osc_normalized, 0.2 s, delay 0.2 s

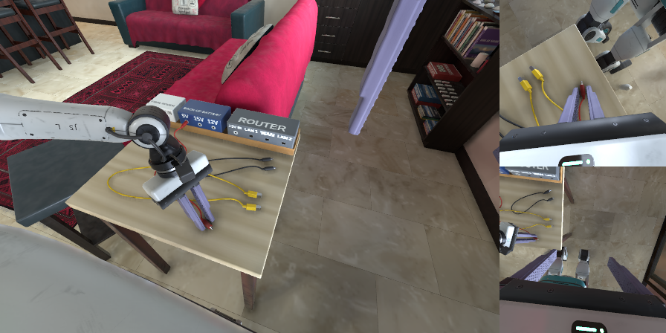R 364 -83 347, 0 0 -100, 0 -100 0, 128. L 324 220 16, -10 -29 -95, -95 32 0, 19. Base. Camera 143 29 483, 62 24 -75, 37 -93 0

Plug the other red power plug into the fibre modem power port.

[0.000, 0.000, 0.000, 0.000, 0.000, 0.000, -1.00, 0.000, 0.000, 0.000, 0.000, 0.000, 0.000, 1.00, 0.000, 0.000, 0.000]
